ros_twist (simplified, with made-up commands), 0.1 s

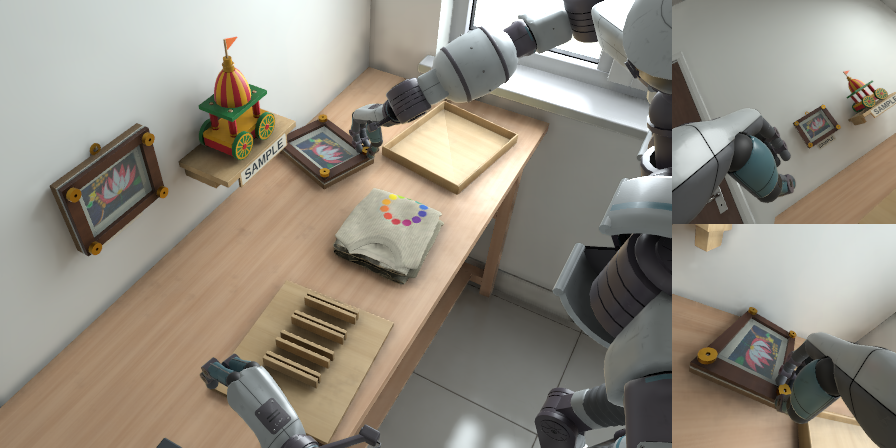R 768 -359 50, 5 -2 -100, 90 -43 6, 13, tips 20 42 152, 33 75 154, 8 76 154. L 534 472 247, 75 -15 -64, -63 13 -77, 24, tips 21 -35 153, 30 -80 155, 6 -80 155. Base. Camera 115 820 1112, 38 -60 -71, -85 -53 -1

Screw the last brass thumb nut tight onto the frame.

right_twist: {linear: {x: 0.000, y: 0.000, z: 0.000}, angular: {x: -0.04, y: 0.07, z: -0.59}}
right_gripper: {position: 0.000}
right_thumb: {thumb_x: 0.000, thumb_y: 0.000, thumb_z: 0.000}
right_index: {index_x: 0.000, index_y: 0.000, index_z: 0.000}
right_middle: {middle_x: 0.000, middle_y: 0.000, middle_z: 0.000}
left_twist: {linear: {x: 0.000, y: 0.000, z: 0.000}, angular: {x: 0.00, y: 0.00, z: 0.00}}
left_gripper: {position: 0.024}
left_thumb: {thumb_x: 0.000, thumb_y: 0.000, thumb_z: 0.000}
left_index: {index_x: 0.000, index_y: 0.000, index_z: 0.000}
left_middle: {middle_x: 0.000, middle_y: 0.000, middle_z: 0.000}
cmd_vel: {linear: {x: 0.000, y: 0.000}, angular: {z: 0.00}}
